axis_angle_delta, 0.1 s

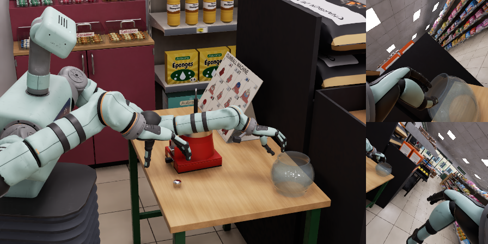R 469 -308 411, 19 12 -97, 96 16 21, 81, tips 13 -10 103, 18 89 104, 3 90 105. L 797 246 154, 45 -2 -89, -89 3 -46, 22, tips 13 -22 105, 18 -57 106, 4 -57 105. Base. Camera 590 -1439 1037, -7 90 -42, 100 7 0

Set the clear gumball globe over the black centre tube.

right position: 0.0 0.0 0.0; thumb: 0.0 0.0 0.0; index: 0.0 0.0 0.0; middle: 0.0 0.0 0.0
left position: 0.0 0.0 -0.3; rotation: 0.59 0.72 -0.36 0.1; gripper: 2.3; thumb: 0.0 0.1 0.0; index: 0.0 -0.1 0.0; middle: 0.0 -0.1 0.0
base: 0.0 0.0 0.0
